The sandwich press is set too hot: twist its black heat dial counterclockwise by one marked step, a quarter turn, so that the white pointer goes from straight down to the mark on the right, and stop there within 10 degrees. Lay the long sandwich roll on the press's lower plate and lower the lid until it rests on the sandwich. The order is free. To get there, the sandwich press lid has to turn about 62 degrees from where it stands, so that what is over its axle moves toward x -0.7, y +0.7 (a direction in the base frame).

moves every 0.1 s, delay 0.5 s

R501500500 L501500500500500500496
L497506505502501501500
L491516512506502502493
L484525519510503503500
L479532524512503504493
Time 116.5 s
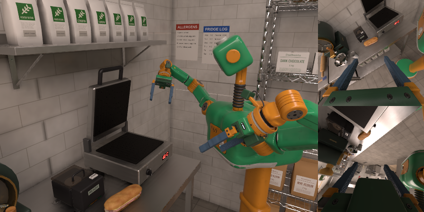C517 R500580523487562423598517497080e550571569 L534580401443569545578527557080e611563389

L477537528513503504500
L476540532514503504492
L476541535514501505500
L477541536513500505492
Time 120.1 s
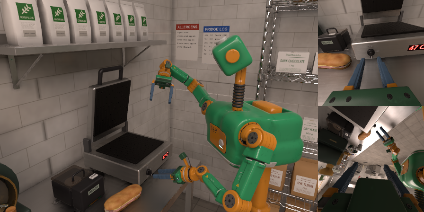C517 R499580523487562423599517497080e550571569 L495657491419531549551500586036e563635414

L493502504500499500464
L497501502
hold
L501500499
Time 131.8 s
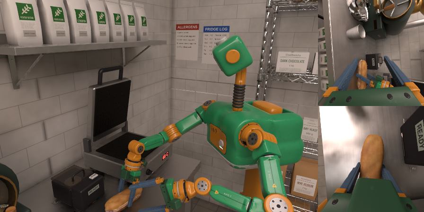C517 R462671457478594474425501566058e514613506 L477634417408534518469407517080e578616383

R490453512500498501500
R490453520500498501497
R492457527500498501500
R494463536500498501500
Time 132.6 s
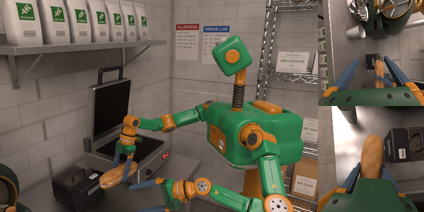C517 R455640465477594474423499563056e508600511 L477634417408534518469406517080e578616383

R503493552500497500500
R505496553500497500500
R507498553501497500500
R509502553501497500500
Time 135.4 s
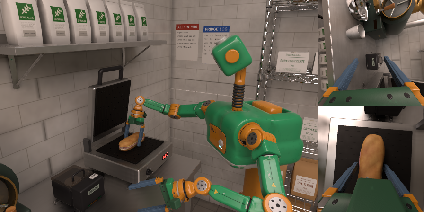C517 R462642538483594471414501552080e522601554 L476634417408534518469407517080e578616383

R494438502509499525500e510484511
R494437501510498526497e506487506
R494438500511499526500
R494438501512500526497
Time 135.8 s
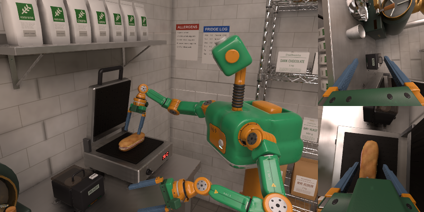C517 R462621541470592474415486550074e523594557 L476634417408534518469407517080e578616383

R493436504513501525500
R492435506514502524497
R489436509515504522500
R485438513516507520497
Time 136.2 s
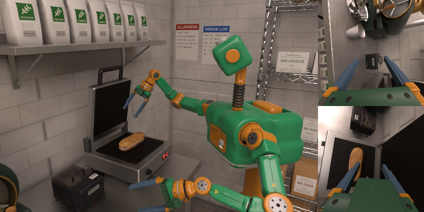C517 R459594542438577487427448544068e526587561 L477634417408534518469407517080e578616384

R484445514515508516500
R486452513513508513497
R489461511511507511500
R492470509509505508500
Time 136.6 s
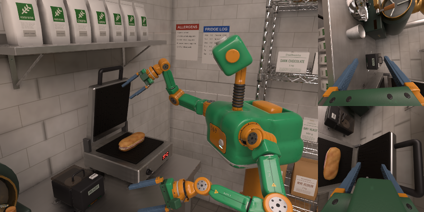C517 R455566545415553503451419531062e523580557 L477634417408534518469407517080e578616384

R496482506505503505500
hold
hold
hold
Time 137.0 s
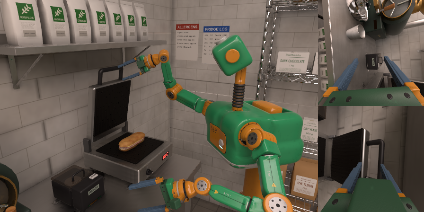C517 R448546550408534521470407519056e519572551 L476634417408534518469407517080e578616384

hold
hold
R502500497
hold
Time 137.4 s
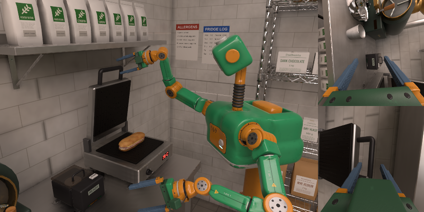C517 R447542552408529525474405515056e519570549 L477634417408534518469407517080e578616384

hold
hold
R493502501500500501500
R484504503
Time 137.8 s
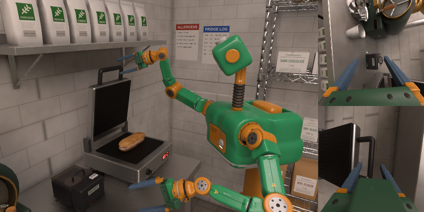C517 R447542552408529525474405515056e519571549 L477634417408534518469407517080e578616384

R478506505
R476507505
R478507505
R482506505
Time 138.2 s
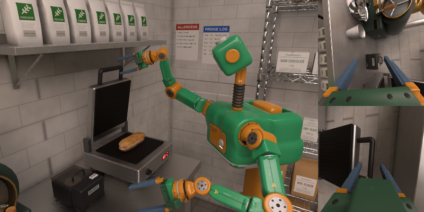C517 R445542552407529525475404515056e518571549 L477634417408534518469407517080e578616384

R488504504
R492502503
hold
hold
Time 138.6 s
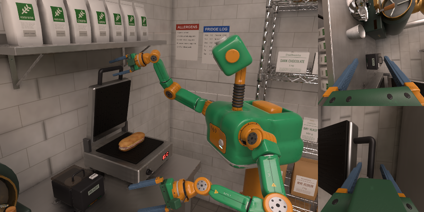C517 R435545554407529524474405515056e517571546 L476634417408534518469407517080e578616384

hold
R502500499500501501461
hold
R501499500500500500500
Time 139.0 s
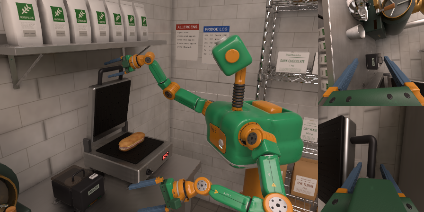C517 R430547555407529524474404515056e516570544 L477634417408534518469407517080e578616384

hold
R501499500500500500492
hold
R503499499
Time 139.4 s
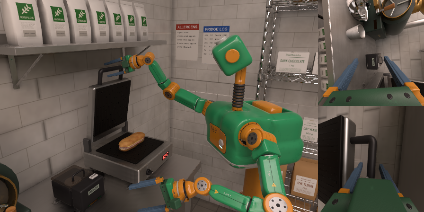C517 R430547555407528525475404515029e516571545 L477634417408534518469407517080e578616384

R509501495499500499500
R517503491497499497500
R526507485495499494500
R532510481494499493500
R535513479493498491500
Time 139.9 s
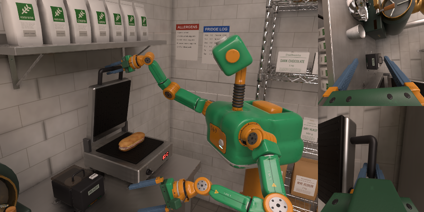C517 R430547555408529525475404515022e516571544 L476634417408534518469407517080e578616384

R538518476493498490500
R541523474492499488500e502501503
R542526473491499487500e510495511
R541531473491499487500e519489519
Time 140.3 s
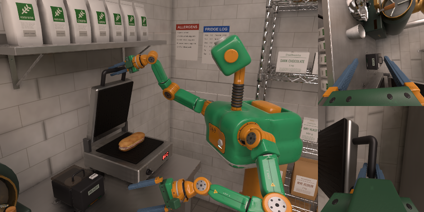C517 R439549550410536523468407519022e516572547 L476634417408534518469407517080e578616383

R540535474491499486505e523488521
R539540474490500484490e521490517
R537543476491500483490e516494512
R534544478492501484500e512498509
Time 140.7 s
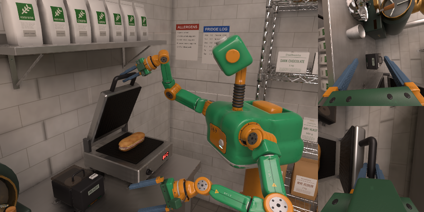C517 R456558540416551518455415527022e519572550 L477634418408534518469406517080e578616383

R533545479492502484500e509500507
R531548480492502483500e507502506
R528548481493502482500e503505505
R526548483494503483500e499507502
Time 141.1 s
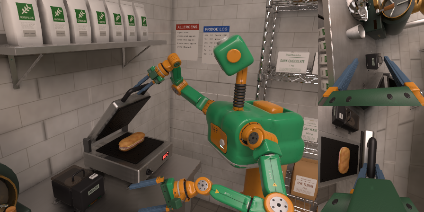C517 R474573530427568512440429536022e528568557 L477634417408534518469406517080e577616384

R523546485495503484500
R519542487495503485500
R515536489496503487500
R511529491497502490500
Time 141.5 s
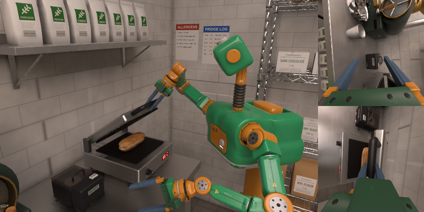C517 R489596521447585507425450543022e531569560 L477634418408534518469407518080e577616384

R508524492497502492500
R506518494498502494500
R504512495498502496505
R503508495498501498490
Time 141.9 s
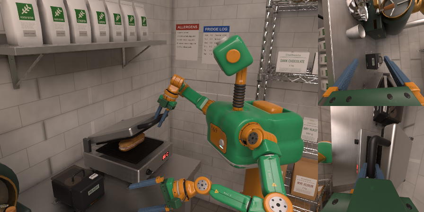C517 R496611518464593505419465547022e529573560 L477634418408534518469407518080e577616384

R502503496499501499490
hold
hold
hold
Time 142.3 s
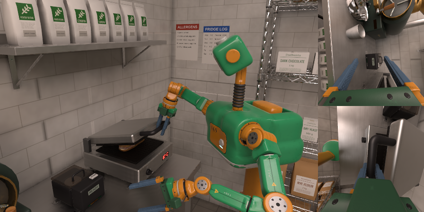C517 R499620516473596504417474549022e528575561 L477634418408534518469407518080e577616384

hold
R501499498500500500500
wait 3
R502500499500500500500
hold
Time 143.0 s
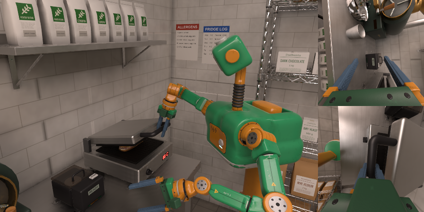C517 R499620516473596504417475549022e528575561 L477634418408534518469407518080e578616383

hold
hold
R501499499500500500528
hold
hold
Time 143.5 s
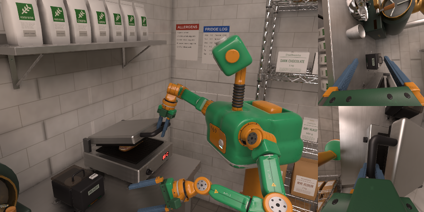C517 R499620516474596504416475549022e529576561 L476634417408534518469407517080e578616383

hold
R501498500500501501500
R504489499
R508478497499501501505
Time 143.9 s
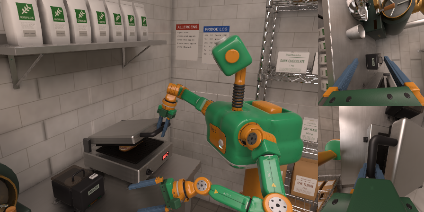C517 R499620516474597504416475548036e528576561 L477634417408534518469407517080e578616383

R509468496498500501500
R508461496496499502525
R505455495491497505500
R501452495486496508506
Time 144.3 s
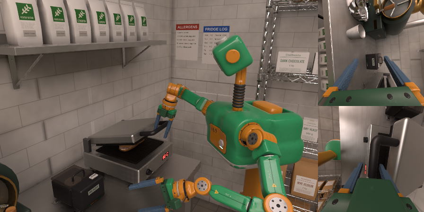C517 R500618516473596505417475549050e528575560 L476634417408534518469407517080e577616384

R499455497486496508500
R499460498488496508500
R499467499490497507500
R500475500492498505500
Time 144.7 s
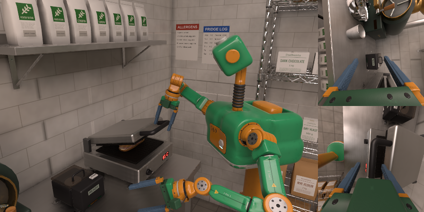C517 R502604514471596500417475550075e529569559 L477634417408534518469406517080e578616384

R500486499496499503500
hold
hold
hold
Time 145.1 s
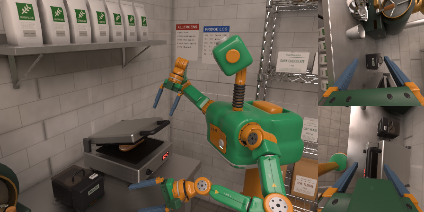C517 R502585513461589479417475550080e533567561 L477634417408534518469407517080e577616384

hold
hold
hold
hold
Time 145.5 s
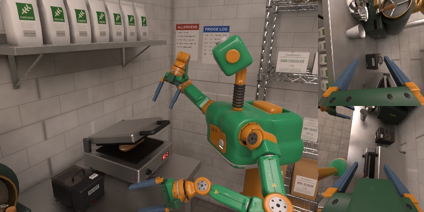C517 R501580513458587474417475550080e533567561 L477634417408534518469407517080e577616384

hold
hold
hold
hold
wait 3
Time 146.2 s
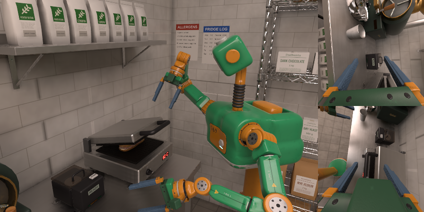C517 R501580513458587474417475550080e533567561 L477634417408534518469407517080e577616384

hold
hold
hold
hold
hold
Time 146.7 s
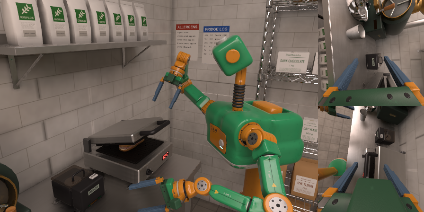C517 R501580513458587474417475550080e533567561 L477634417408534518469407517080e577616384

done
